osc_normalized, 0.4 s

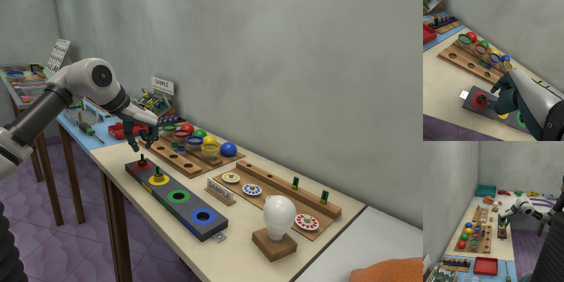R 415 -286 87, 5 7 -100, 91 -42 2, 8, tips 15 31 125, 15 63 125, 7 44 74, -10 40 66, -21 39 59. Base. Camera -51 -738 372, 82 42 -39, 48 -88 4

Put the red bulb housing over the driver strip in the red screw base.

[0.000, 0.000, 0.000, 0.000, 0.000, 0.000, -0.95, -0.001, -0.263, -0.017, 0.047, 0.260, -0.013, -0.013, 0.336, 0.328, 0.000, 0.000, 0.000, 0.000, 0.000, 0.000, 0.000, 0.000, 0.000]
